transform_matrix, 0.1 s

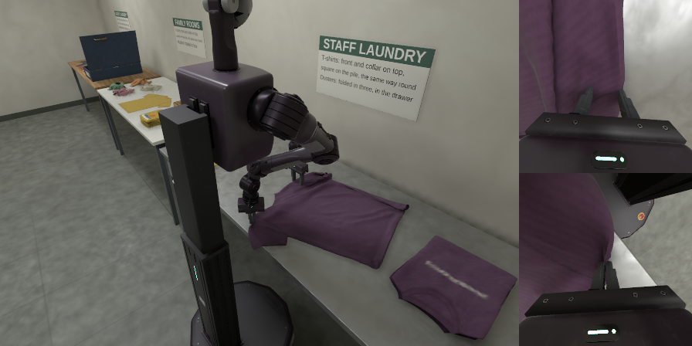R 152 58 815, 5 7 -100, -79 62 0, 3. L 517 134 822, 9 0 -100, 1 100 0, 46. Base. Camera -429 -747 1693, 52 66 -54, 77 -64 -4
right matrix: -0.617 -0.785 0.051 0.152 -0.783 0.619 0.066 0.058 -0.083 0.001 -0.997 0.815; gripper: 0.003
left matrix: -0.996 0.013 0.088 0.517 0.013 1.000 0.003 0.134 -0.088 0.005 -0.996 0.822; gripper: 0.046
base: 0.000 0.000 0.000

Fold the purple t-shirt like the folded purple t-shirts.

right matrix: -0.617 -0.786 0.051 0.153 -0.783 0.619 0.066 0.057 -0.084 0.001 -0.996 0.813; gripper: 0.006
left matrix: -0.996 0.016 0.087 0.516 0.017 1.000 0.003 0.126 -0.087 0.005 -0.996 0.821
